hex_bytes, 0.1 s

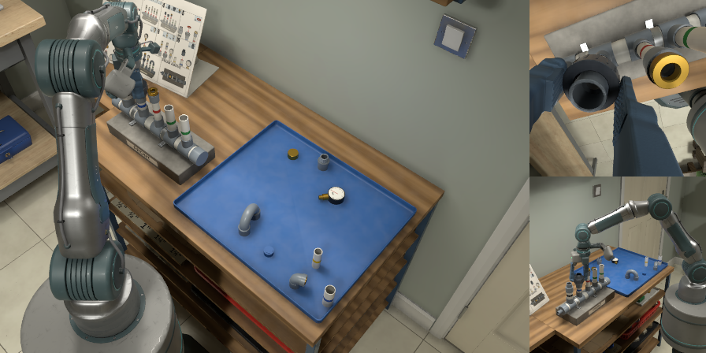R -350 1004 1115, 0 100 0, 25 0 -97, 55. Base. Camera 1209, 1 78 63, 100 -1 0

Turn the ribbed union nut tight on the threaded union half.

7DA7FF8028007FE938655800800800
